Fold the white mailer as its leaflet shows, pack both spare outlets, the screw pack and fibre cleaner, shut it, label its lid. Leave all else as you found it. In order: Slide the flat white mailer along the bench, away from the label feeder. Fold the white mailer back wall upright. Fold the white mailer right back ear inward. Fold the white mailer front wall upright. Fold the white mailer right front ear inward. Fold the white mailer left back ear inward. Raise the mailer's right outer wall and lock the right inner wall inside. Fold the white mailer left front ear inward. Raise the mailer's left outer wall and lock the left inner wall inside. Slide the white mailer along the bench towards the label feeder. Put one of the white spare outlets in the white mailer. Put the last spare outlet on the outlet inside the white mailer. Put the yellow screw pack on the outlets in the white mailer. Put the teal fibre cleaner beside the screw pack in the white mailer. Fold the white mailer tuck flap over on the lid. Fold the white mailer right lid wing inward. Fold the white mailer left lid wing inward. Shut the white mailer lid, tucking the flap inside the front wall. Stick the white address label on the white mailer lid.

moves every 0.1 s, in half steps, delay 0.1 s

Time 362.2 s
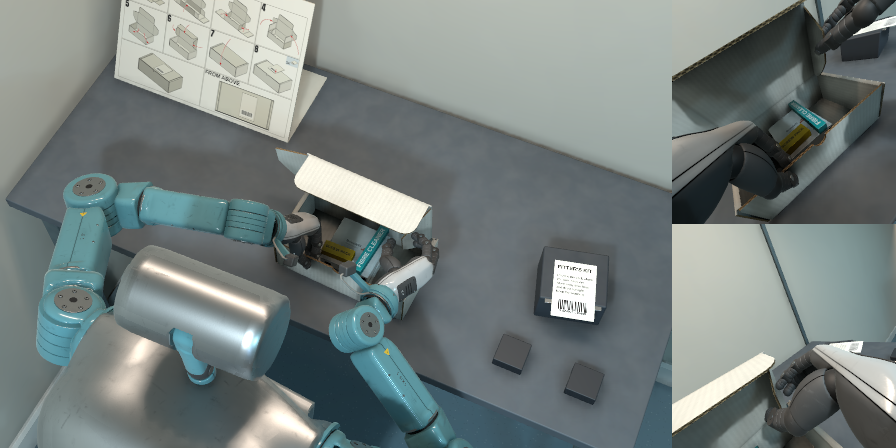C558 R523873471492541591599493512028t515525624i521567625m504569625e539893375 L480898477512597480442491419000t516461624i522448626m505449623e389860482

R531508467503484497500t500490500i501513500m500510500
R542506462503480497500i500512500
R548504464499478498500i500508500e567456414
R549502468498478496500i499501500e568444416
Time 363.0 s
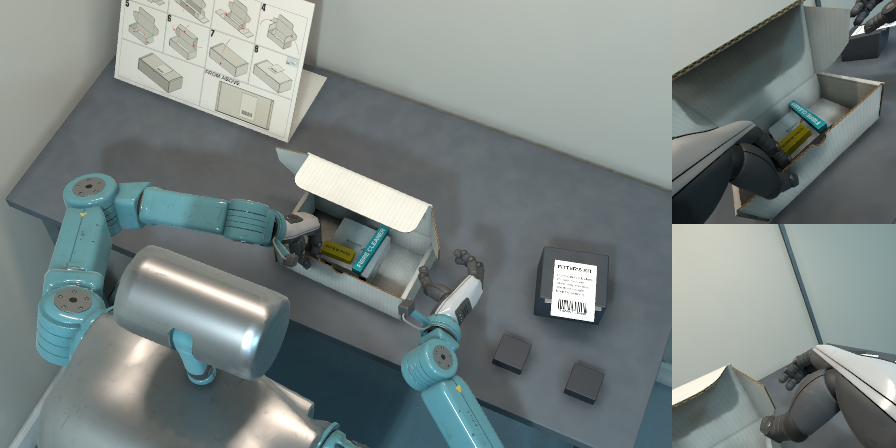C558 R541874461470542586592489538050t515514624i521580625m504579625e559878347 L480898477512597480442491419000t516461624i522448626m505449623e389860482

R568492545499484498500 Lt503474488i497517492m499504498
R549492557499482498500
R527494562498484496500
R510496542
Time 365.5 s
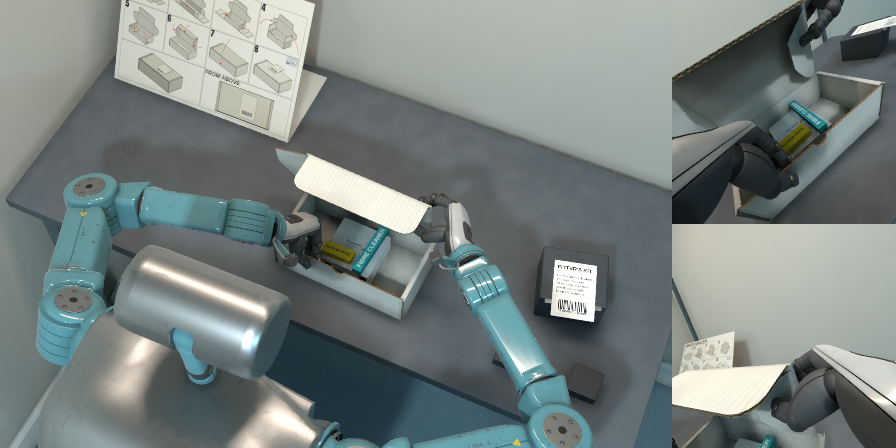C558 R528872484427550547546485587010t516540620i521563623m504567623e572847370 L480898477512597480443491419000t516461624i523448626m505449624e389860482

R498500510t500504499i500494499m500498500
R498500510t500507499i500493499m500496500
R500500509t501509497i500492498
R501500508t501511497i500490497m500495499
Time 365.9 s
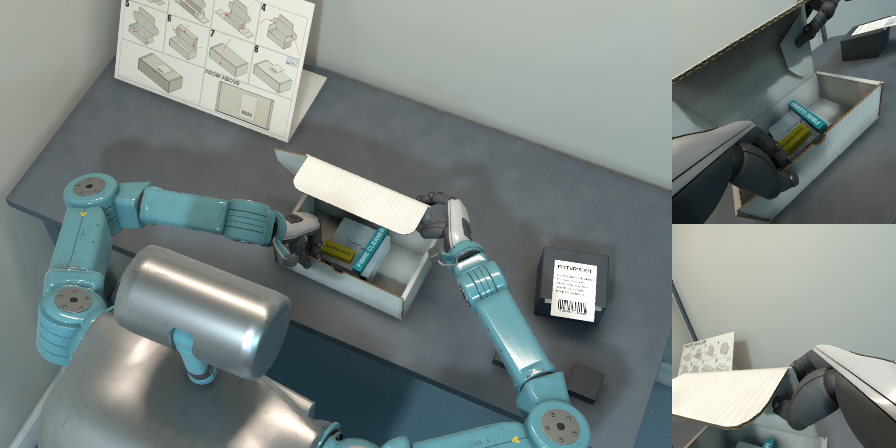C558 R528871485427550547547485587004t515541620i521559623m504561623e571847372 L480898477512597480443491419000t516461624i523448626m505449624e389860482

R501500508t501512496i500488496m500494499
R501500508
R499502507t501513495i499488496
R498502505t501512496
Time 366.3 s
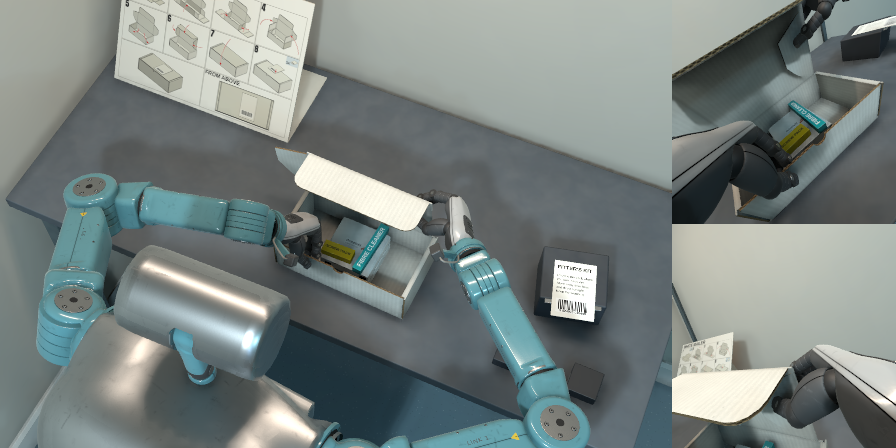C558 R529871486427550547547485587003t515541621i521558623m504559623e571846373 L480898477512597481443491419000t516461624i523448626m505449624e389860482

Rt501511497i499490497
Rt501509497i500491497
Rt500507498i500494498m500497499
Rt500504499i500495499m500498500
Rt500502499i500496499
Rt500501500m501499500
Rt499500500i501498499
Ri500497499m500498499
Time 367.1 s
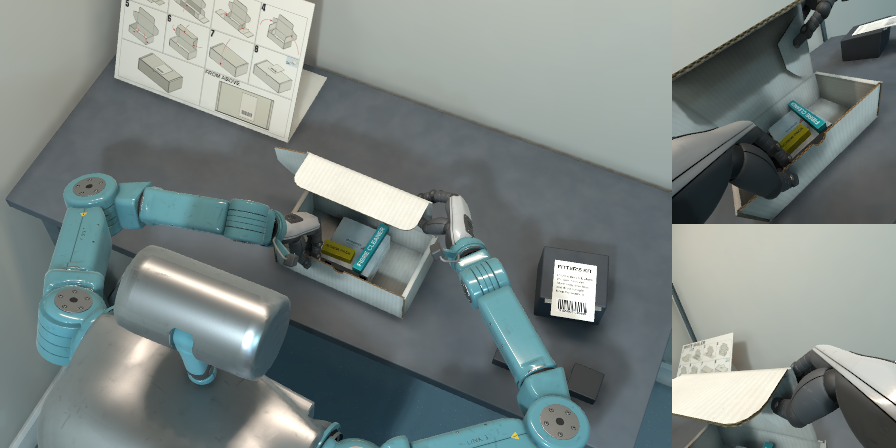C558 R529871486427549547547485587004t514539622i520558624m504559624e571846373 L480898477512597481443491419000t516461624i523448626m505449624e389860482

Ri500498500
Rt500501500m500499499
Rm500499500e497518497
Rt501501500e494530496
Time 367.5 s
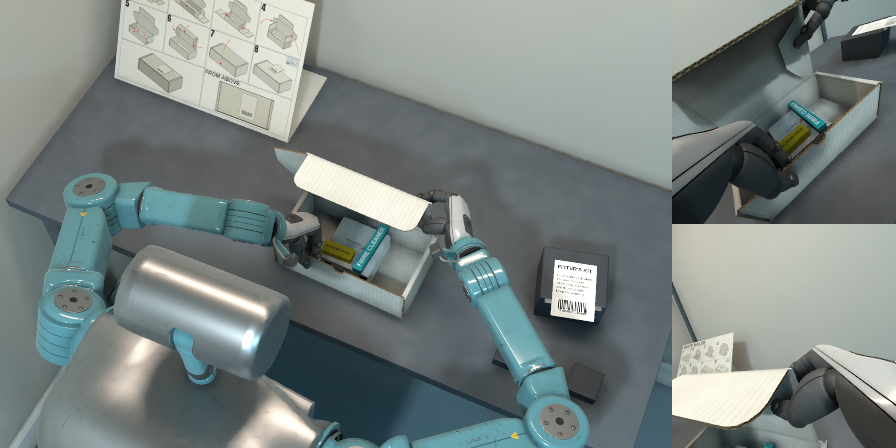C558 R528871487427549547547485587005t514538623i521558625m504558624e571846373 L480898477512597481443491419000t516461624i523448626m505449624e389860482

Ri500499500e492534497
Rt501500500m500500501
Ri501500500e497516499
Rt501499501i500501500m500501500
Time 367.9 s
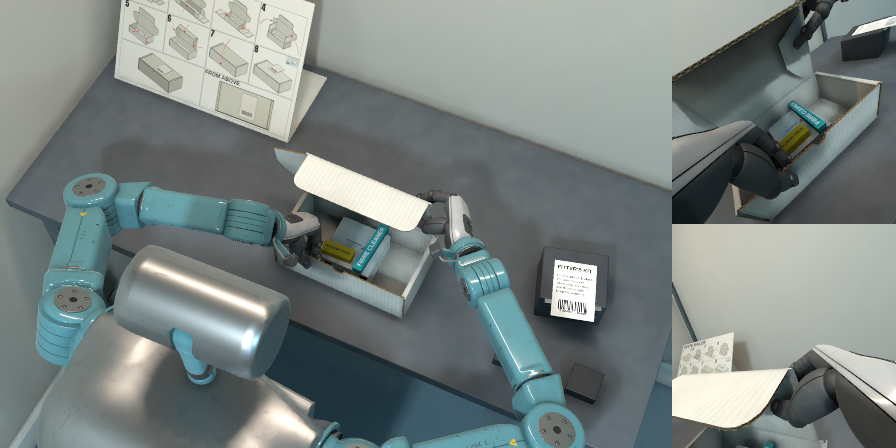C558 R528871487427550547546485587006t514537623i521558625m504559625e570851373 L480898477512597481443491419000t516461624i523448626m505449624e389860482

hold
Rt501499501
hold
hold
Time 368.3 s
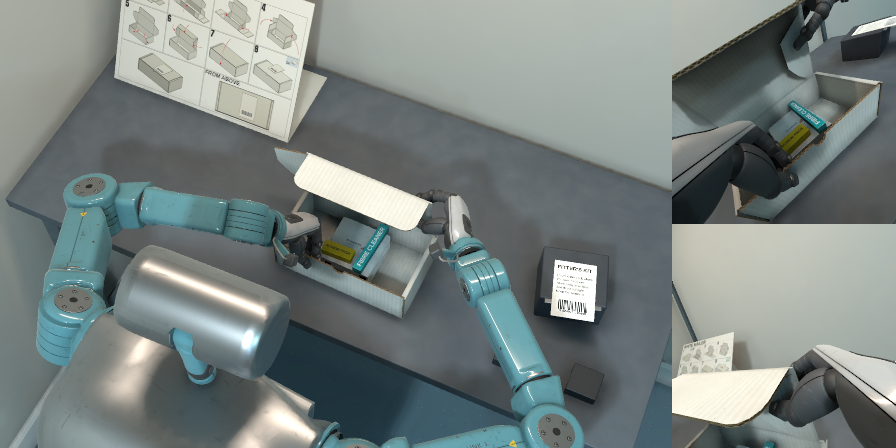C558 R528871487427550547546485587009t514535624i521559625m504560625e570852373 L480898477512597481443491419000t516461624i523448626m505449624e389860482

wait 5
Lt501475488i496519491
Rt501500500i501500500
R501502502502498499500t500500499i501500500
R502502504t500499500i500501500m500501500
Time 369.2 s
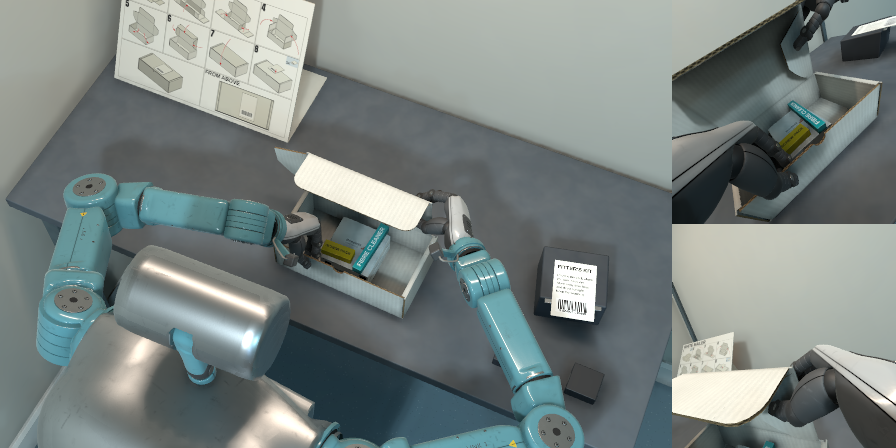C558 R528871487427549547546485587011t515534625i521560625m504560625e570852372 L480898477512597481443491419000t516460624i523448626m505449624e389860482

R503502501t500499500i499501500m500502500
R504502494t500498500i499502500m500502500
R510504489t500498500i500503500m500503500
R516504486t500494500i500505500m500506500
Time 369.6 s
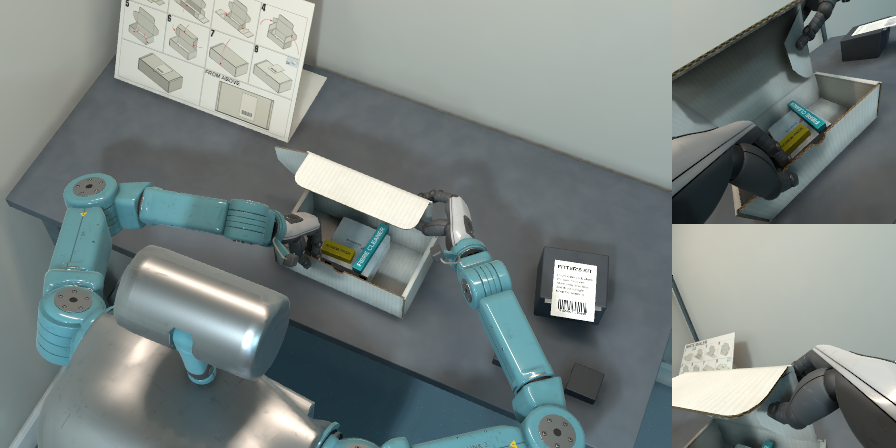C558 R529871486427549547546484588016t515531625i521563625m504563625e570852372 L480898477512597480443491419000t516460624i522448626m505449624e389860482

R523502483t500488500i500512500m500512500
R530500478t501486499i500514499m500514500
R543502473i500509500m500507500
R550502469500498500500t501497500i500501500m500501500
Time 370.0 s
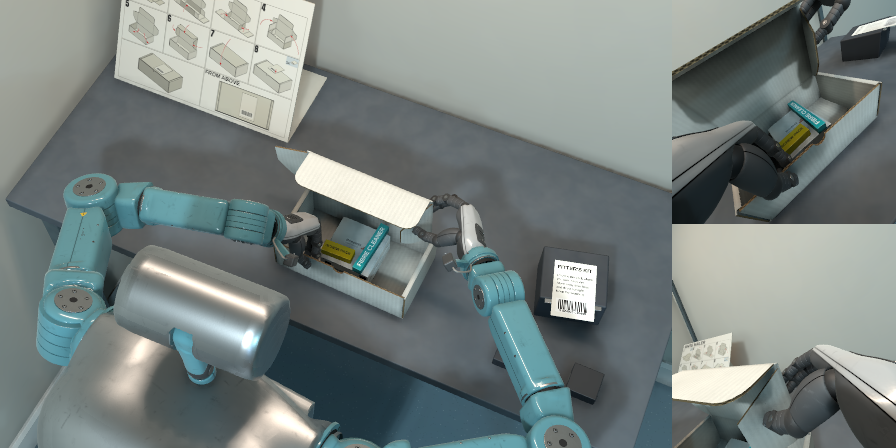C558 R534871481427549547546484588042t515519624i521576625m504576625e572850368 L480898477512597480443491419000t516460624i522448626m505449624e389860482

R534502478t500502500
R512502493
hold
hold
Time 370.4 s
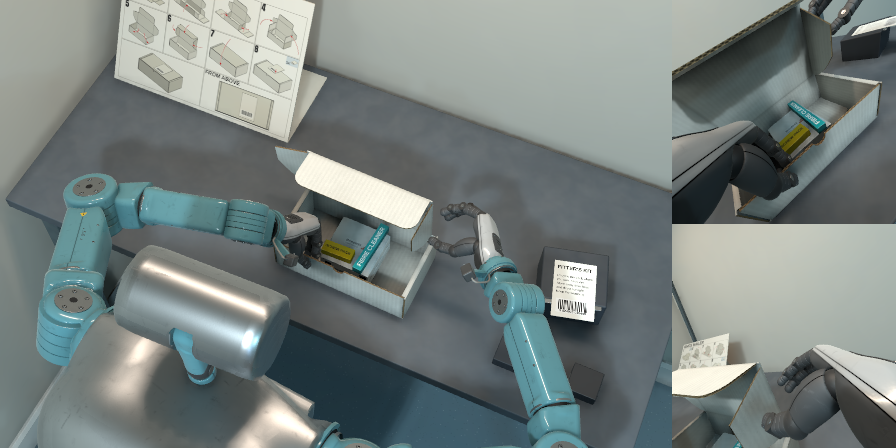C558 R540872478427549547545484588041t515519624i521575625m504575625e572851362 L480898477512597480443491419000t516460624i522448626m505449624e389860482

R501500502
hold
R502500504
R502502504
hold
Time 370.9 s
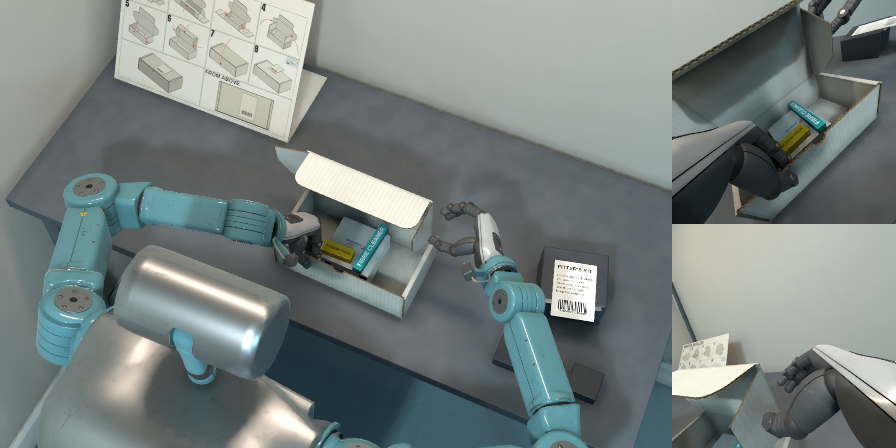C558 R540871478427549547545484588041t515519624i521575625m504575625e572851362 L480898477512597481443491419000t516460624i522448626m505449624e389860482

hold
hold
R493490464491500489500t500505500i500495500m500495500 L499512498t500487495i498510496m500502499
R486484423480502480500t500510500i500489500m500489500 L499508498t500499500i500501500m500501500
R482490403476502475500t500502500i500498500m500499500 L497506499t500501500i500499500m500499500
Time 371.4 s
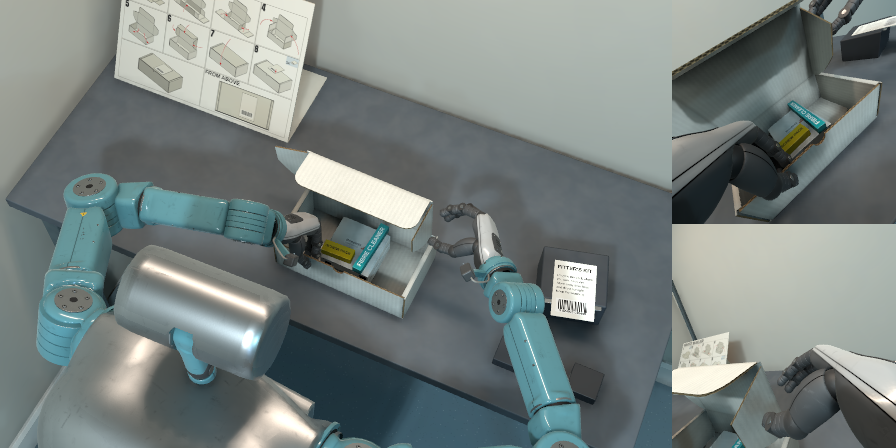C558 R539871475428553545544485588039t515520624i521574625m504574625e573849360 L480898477512597480443490419000t516461624i522448626m505449624e389860483

R476510406476500476500t501510498i500494498m500497499 L499506498t500501500i500498500m500498500
R475528413476500476500t500502500i500496500m500496500 L498496496t500501500i500498500m500497500
R470540417476500476500i500497500m500496500 L498480495t500502500i500497500m500497500
R463546420474500476500t499501501i500498501m500496500 L497456493t500506500i500489500m500492501
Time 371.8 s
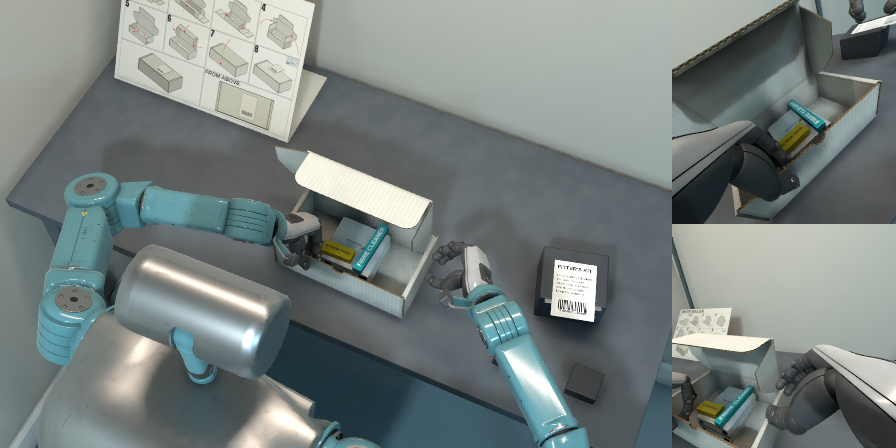C558 R536873455440571536544492590023t516529623i521565624m504567625e575840346 L480898477511597480443490419002t516463624i523445626m504447624e389860483

R457540436474500476500t500503500i500498500m500499500 L491442495499498498500t499502500i499495499m500497501
R449516488476500475500t501513497i500492498m500496499e506498559 L469452518496496486500t499506500i499492499m500493501e448476501
R440496544476500476500t500501500i500499500m501500500 L444474542493494475500t499509500i499492499m500490500e391486485
R434502573476500476500t500506498i500496499m500497499 L431486556492492466500i499493500m500490500e368490468
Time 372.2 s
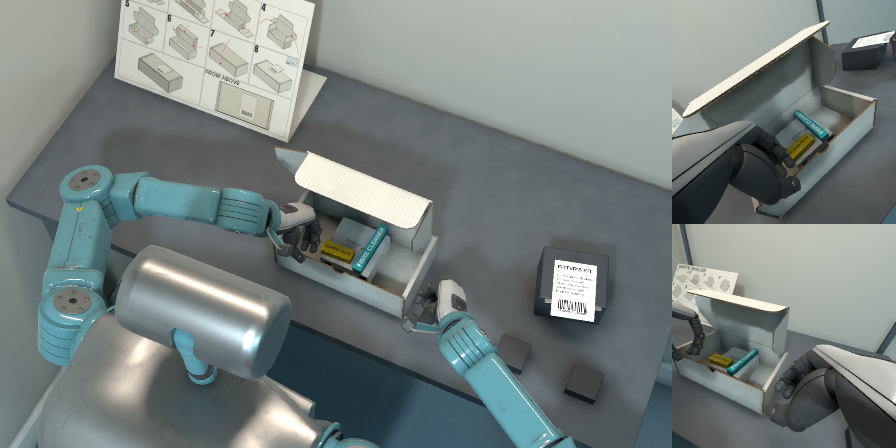C558 R527881443454586523544500590015t516532624i521562625m504564625e575840346 L478888477515597479443491418013t516467624i522437625m504441625e386856484

R432522574474500476500t499495502i500504501m500501501 L431488556492492466500
R431538567476500475500 L434486555492492466500
R435542561479500477500 L438484558492492466500
R458528538486500484500t500498500 L440484563492492466500
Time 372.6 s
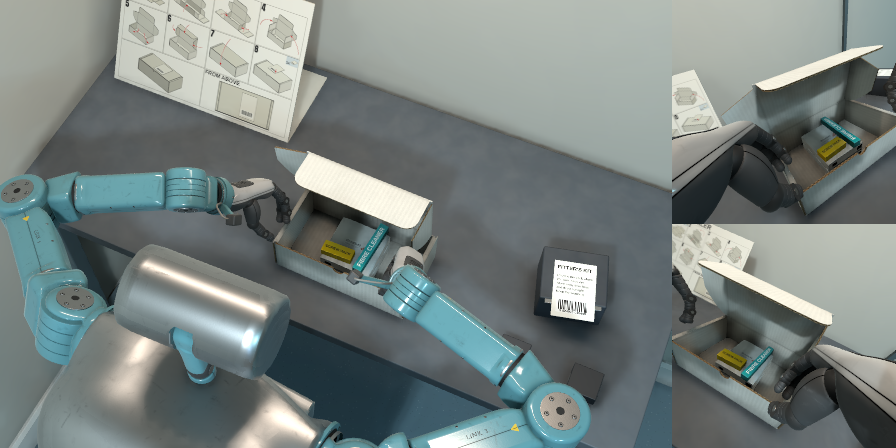C558 R515883456468594508544507589013t515533624i521561625m504563625e569841380 L466885487536590476446499416029t515475624i521430625m504431625e359853476

L448482566492492466500
R500500500 L462478569492492466500
L474476575492490466500
R500502500500500500500 L489476579492490466500
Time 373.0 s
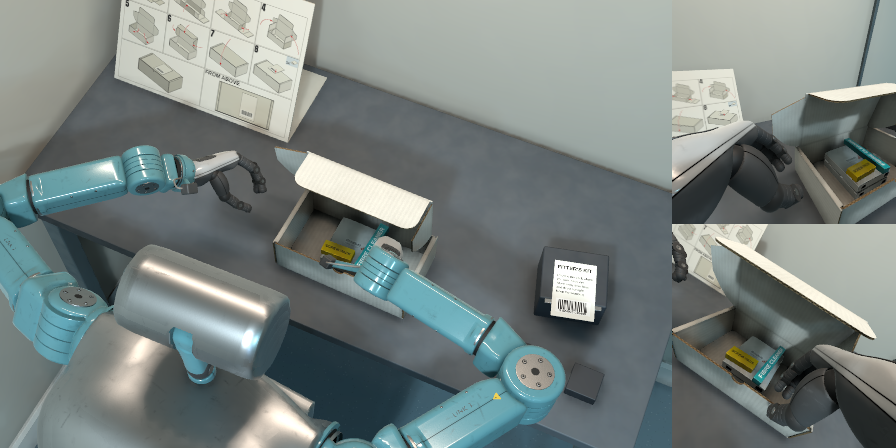C558 R509888462477597500545510589018t515530624i521563625m504564625e564841391 L454880502561575473453507412030t515476624i521430625m504431625e345847467

L505476576492492466500
L523476573492492466500
R501500502 L531478565493490468500
L521488539496494480500
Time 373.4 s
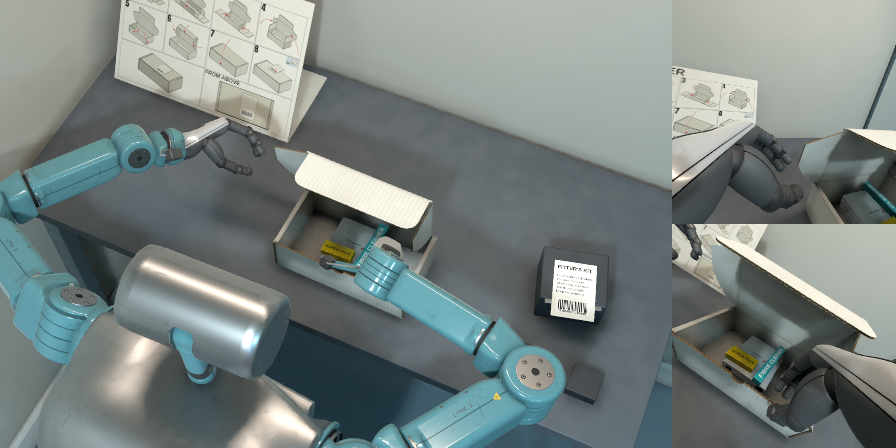C558 R509888462477597500545510589018t515530624i521563625m504564625e564841391 L455874519578556473461512409030t515476624i521430625m504431625e348850469

L508496514
hold
hold
hold
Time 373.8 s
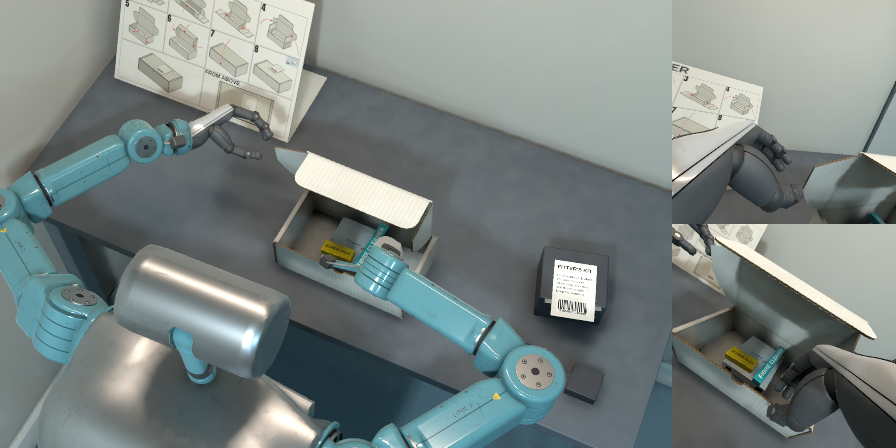C558 R509888462477597500545510589018t515530624i521563625m504564625e564841391 L458872524584548475464513408030t515476624i521430625m504431625e351854470

hold
R499500498
hold
hold
hold
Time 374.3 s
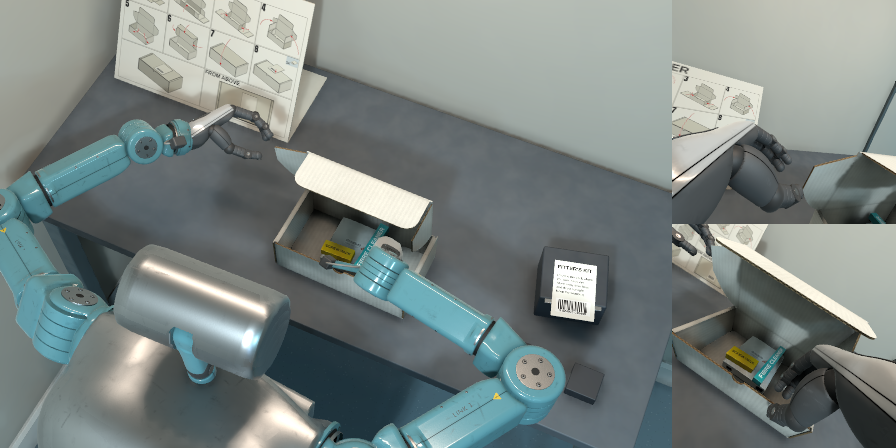C558 R509888462477597500545510589018t515530624i521563625m504564625e564841391 L458872524584548475464513408030t515476624i521430625m504431625e351854470

R501526497t500501500m500499500
R501550497t501506499i500496499m500497499
R501550497t500505500i500496500m500495500e500520496
R500534500m500495500
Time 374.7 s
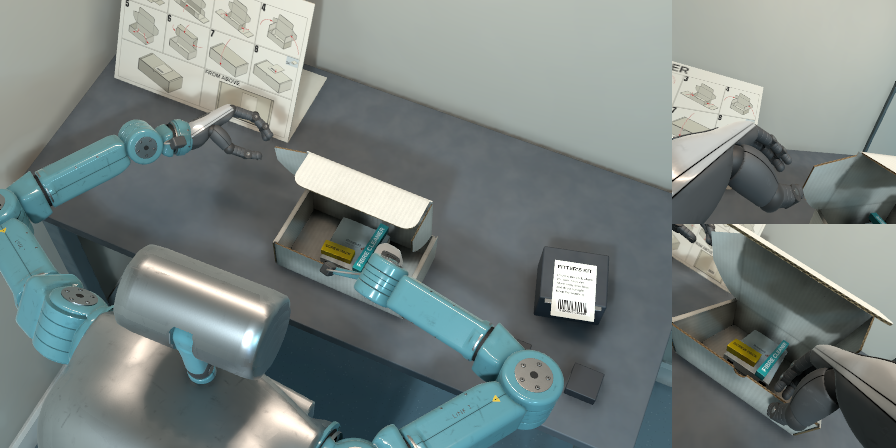C558 R509893462477597500545511589016t515532624i521563625m504563625e564844390 L458872524584548475464513408030t515476624i521430625m504431625e351854470

R500516500t500502500i500497500m500495500
Rt500503500i500496500m500495500 L502500499500498500500t500497500i500503500m500503500
Rt500503500i500496500m500495500 L509502492500492500500t500495500i500505500m500505500
Rt500503501i500496501m500500499 L517502484499488498500i500505500
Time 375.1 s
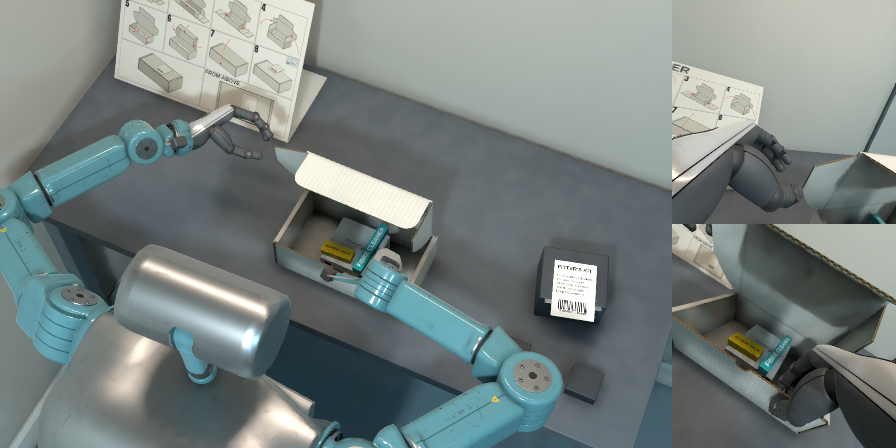C558 R509898462477597500545510589005t515537624i521557625m504556626e564846390 L458872524584549476465513407027t515474624i521432625m504432625e351854470

Rt500503500i500496500m500501499 L519500479499486498500t500496500i500505500m500504500
Rt500504500i500495500 L520500476497486499500m500501500
Rt500504499i500496499m500499500 L525502476499484498500t500501500i500501500
Rt501513495i499490496m500495499 L537500479499484498500t500496500i500505500m500505500
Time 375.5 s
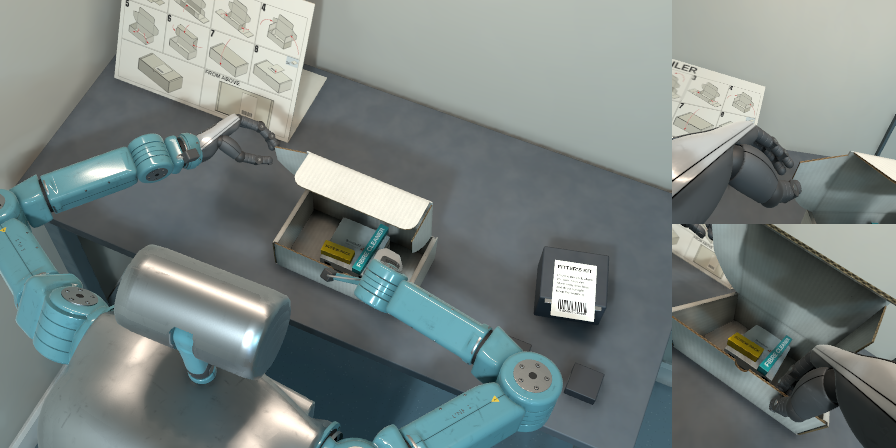C558 R509898462477597500545510589001t515539625i521554626m504556625e564846390 L463872519586548484475513404018t515470624i521437626m504436625e351853470

R500504500t502522490i499484492m500492497 L538498483498486496500i500506500e530548500
R500514500t503525488i499483491m501492496 L525498491i500506500m500505500
R500522500i498483492 Lt500496500i500506500m500505500
Lt500496500i500506500m499500500
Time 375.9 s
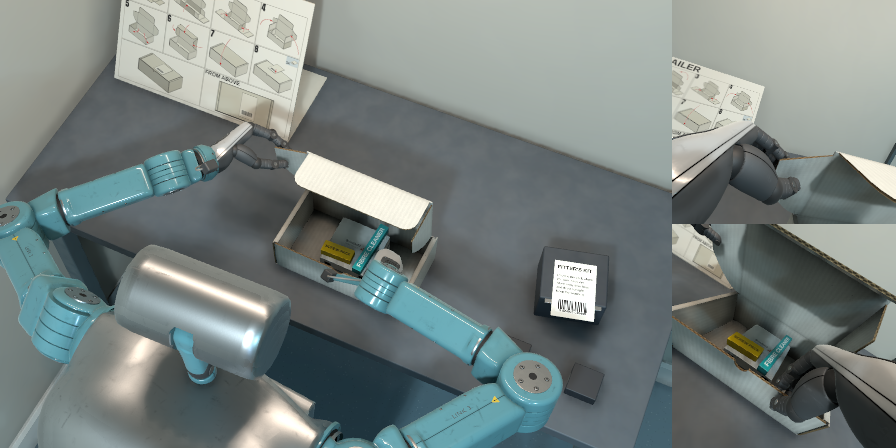C558 R509898462477597501545510589000t516540624i524552625m504553624e564846390 L469872517588546490483513402009t515466624i521443626m504441626e356862469

Rm500494498 L499502498500498500500t500496500i500506499
Ri496485493 L499504492498490501500t500496500i500502499
L498504486497480499500t500496500m500499500
L499504478497472497500t500497499i500504499m501502499
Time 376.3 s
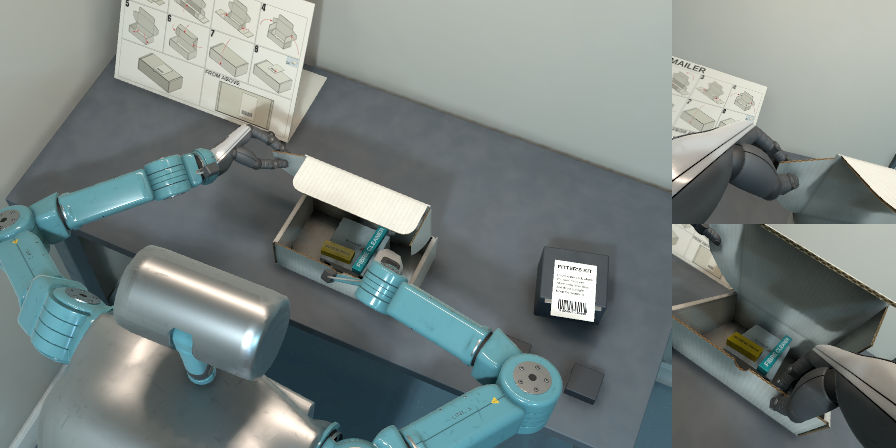C558 R509898462477597501545509589000t516540624i523552625m505553624e564846390 L469872516588546493486512402004t515462624i521447626m504441625e356864469

L499504472497464497500t501488495i499511496m501505498
L502504469498462496500t502480491i498518492m501509496
L504502465498460495500t502486495i499512495m500505498
R499520498 L509502461498460495500t501498500i499502500m500501500e561564475
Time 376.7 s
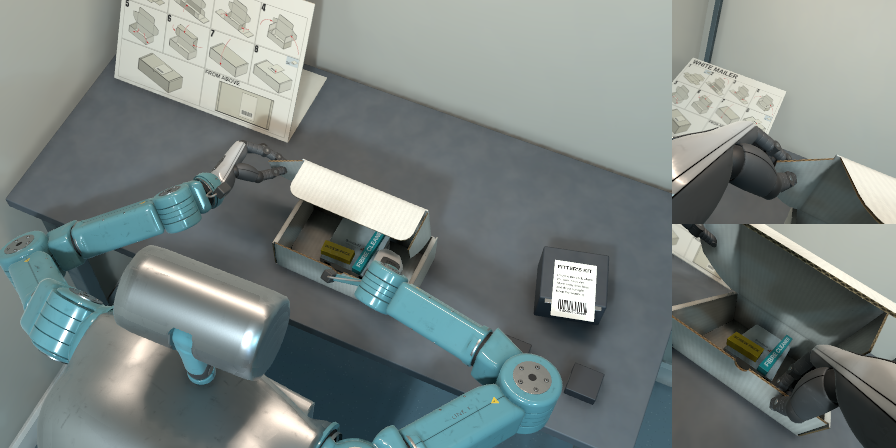C558 R509898462477597501545510589000t516540624i523552625m504552624e564846390 L468873511588544517514510401000t515458623i524448625m505442625e360876463

L514500457498464496500t500503501i498497500m500498500
L518500457498470496500t500504501i499498500m500497500
L522502460498476496500t501504500i499498499m500497500
L528502464499482498500t500504500i499499499m500497500
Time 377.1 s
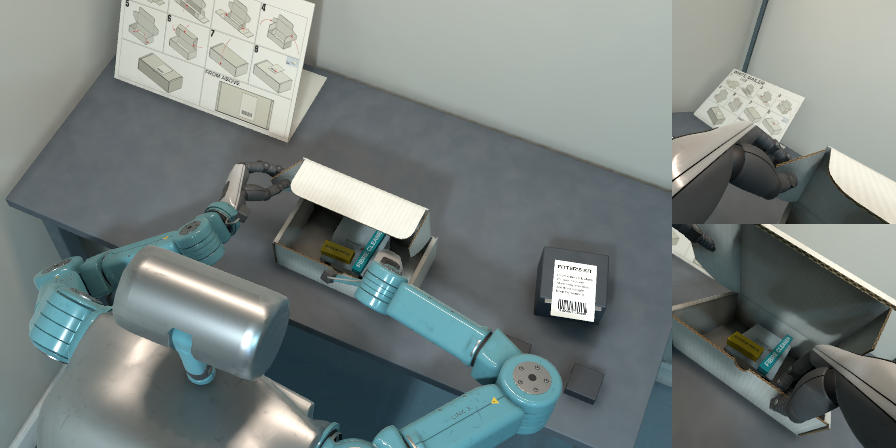C558 R509898462477597501545509589000t516540624i522551625m504552624e564846390 L469873503583541538538508408006t515461624i522442627m504440625e373888458

L529502467500486500500t500507500i499493499m500493500
L531502471500492500500t500511500i499488498m500490500e553516492
L531502476500496500500t500510500i499491497m500493500e544510496
L532500479m500498500e540508496
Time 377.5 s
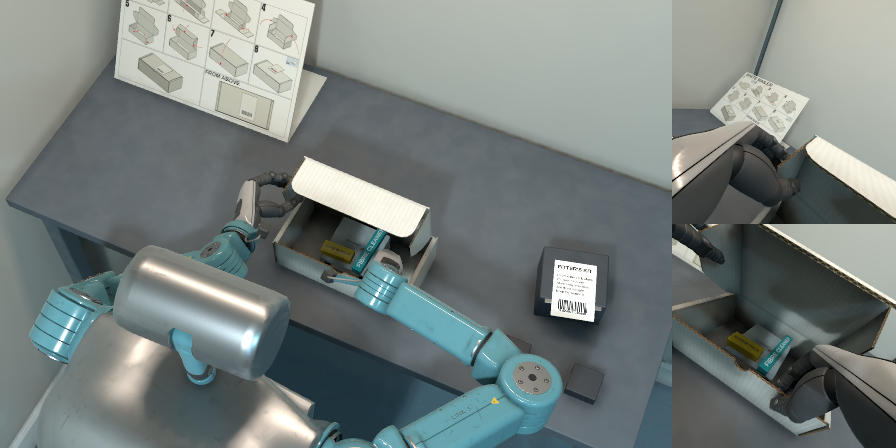C558 R509898462477597502545509589000t516540624i523551625m504552624e564846390 L474873497579541546547507412025t515470624i521428626m504431625e386894454

L530500483i500502498e533504496
L519500489i500504499
Li500506500
Li500507500m500501500
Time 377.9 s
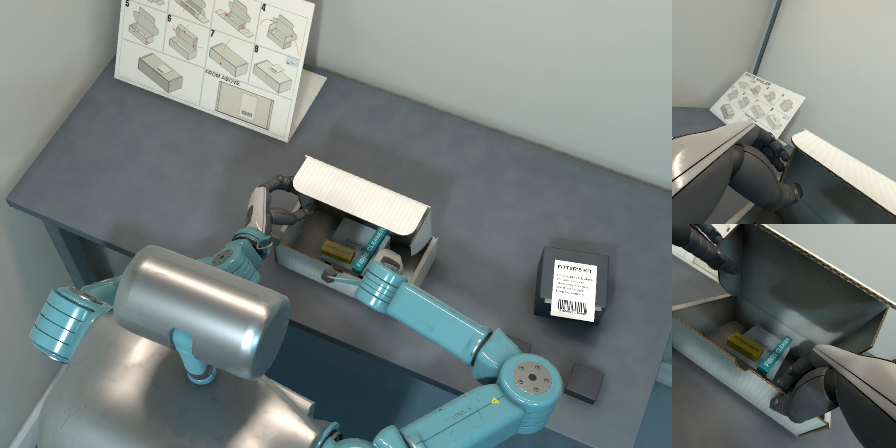C558 R509898462477597502545509589000t516540624i523552625m504552624e564846390 L478873494579541546548507412031t515474624i520425624m504431625e392896454

Li501508500
Li501508500
hold
Li500506500
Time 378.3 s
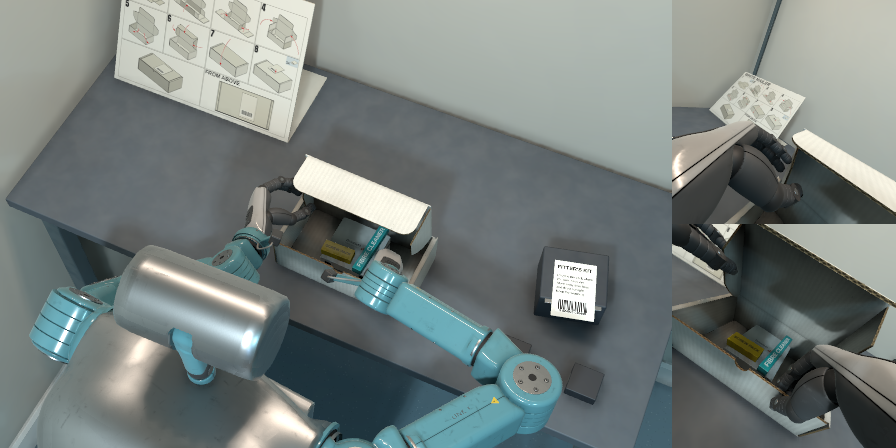C558 R509898462477597502545509589000t516540624i523552625m504552624e564846390 L479873494579541546548507412028t515474624i521431625m504431625e392896454

hold
hold
hold
hold
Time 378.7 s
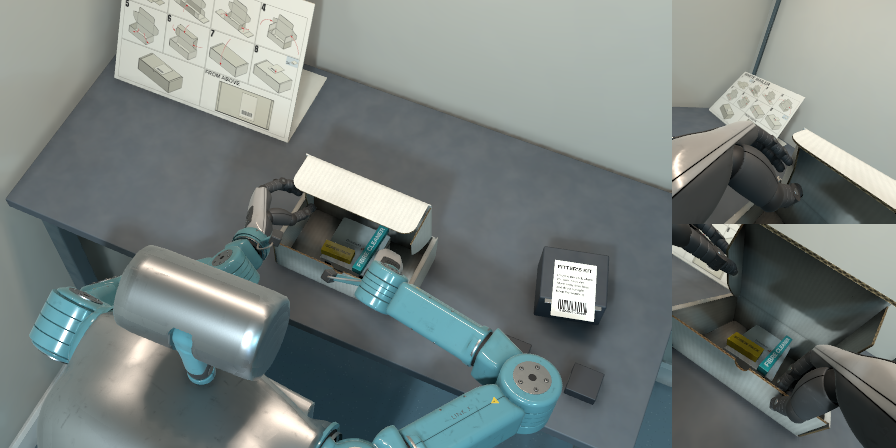C558 R509898462477597502545509589000t516540624i523552625m504552624e564846390 L479873494579541546547507412027t515474624i521433625m504431625e392896454

L478506505500508500500t500502500i500501499m500499500
L454508509503518501500t500507500i500494499m500493500
L441506515503522501500t500511501i500487500m500489500e387468510
L444502518503522501500i500486500e386454513
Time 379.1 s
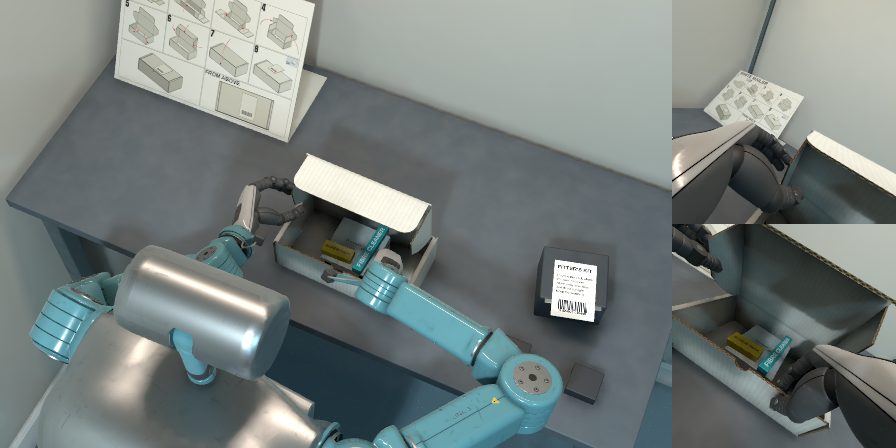C558 R509898462477597502545509589000t516540624i523552625m504552624e564846390 L473874495582541540540509409035t515478624i521430625m504428625e383894454

L446502521503522503500i500492500
L448502527502522504500i500498500
L462498547501520502500
L478496571501518502500
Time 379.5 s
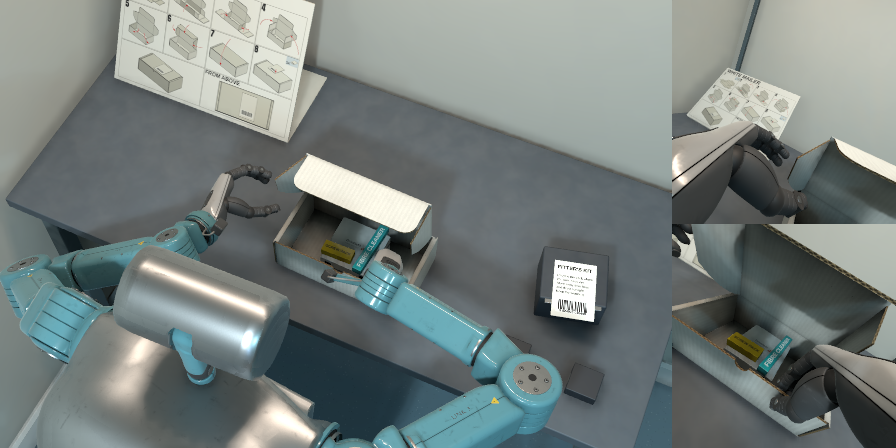C558 R509898462477597502545509589000t516540624i523552625m504553624e564846390 L462874499587542527524511404051t514486625i521420625m504421625e360883456

L489494584501516502500
L497494582501516502500e485448531
L517492573501516502500
L535492561501516502500
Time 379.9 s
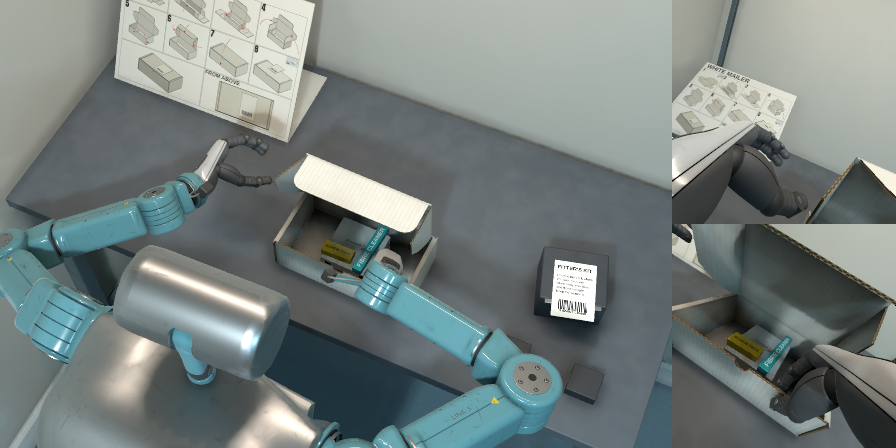C558 R509898462477597502545509589000t516540624i523552625m504553624e564846390 L460873515589543516512511401051t515486625i521420625m504420625e352871461

L530496535501510502500
hold
L503502501
hold
hold
